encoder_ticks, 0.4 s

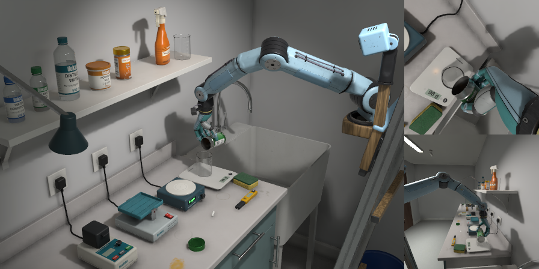R joints -42 61 -38 81 34 46 -6, 786 149 164, -52 -15 -84, 85 -2 -52, 51, tips 15 13 124, 21 79 125, 4 79 126, -12 78 122, -28 75 109. Torso joints 872. Camera -278 1774 1068, 51 -75 -41, -83 -56 -1
1565,2746,1615,2974,2431,2569,1983,51,15,13,124,21,79,125,4,79,126,-12,78,122,-28,75,109,872

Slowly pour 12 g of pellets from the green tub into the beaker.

1495,2821,1530,2900,2358,2654,2082,36,15,34,120,21,67,124,4,72,124,-12,75,122,-27,75,109,872
